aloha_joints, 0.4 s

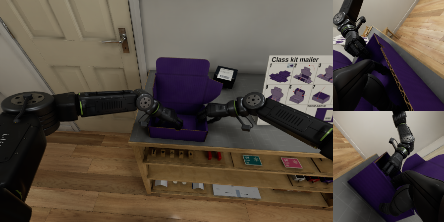R joints 69 47 -83 84 128 -45 -82, 551 -113 47, 20 31 -93, -1 95 32, 26, tips 12 21 105, 20 59 106, 5 59 106, -8 34 55, -18 33 50. L joints 80 34 -100 90 100 -37 -45, 533 37 13, 19 -2 -98, -3 100 -3, 81, tips 12 11 102, 20 -86 105, 5 -89 105, -9 -34 55, -18 -32 50. Torso joints 679. Base. Head 6 46. Camera 129 8 531, 69 7 -72, 11 -99 0
[1.402, 0.593, -1.752, 1.567, 1.743, -0.648, -0.787, 1.00, 0.012, 0.011, 0.102, 0.020, -0.086, 0.105, 0.005, -0.089, 0.105, -0.009, -0.034, 0.055, -0.018, -0.032, 0.050, 1.198, 0.814, -1.443, 1.469, 2.238, -0.787, -1.425, 0.32, 0.012, 0.021, 0.105, 0.020, 0.059, 0.106, 0.005, 0.059, 0.106, -0.008, 0.034, 0.055, -0.018, 0.033, 0.050, 0.679, 0.000, 0.000, 0.000, 0.105, 0.803]

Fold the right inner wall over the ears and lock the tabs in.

[1.382, 0.584, -1.757, 1.542, 1.747, -0.647, -0.810, 0.89, 0.017, 0.006, 0.103, 0.022, -0.075, 0.108, 0.005, -0.090, 0.105, -0.009, -0.034, 0.056, -0.018, -0.033, 0.050, 1.226, 0.823, -1.501, 1.529, 2.118, -0.703, -1.360, 0.11, 0.012, 0.021, 0.105, 0.020, 0.054, 0.105, 0.005, 0.053, 0.104, -0.009, 0.034, 0.057, -0.018, 0.032, 0.050, 0.678, 0.000, 0.000, 0.000, 0.105, 0.803]
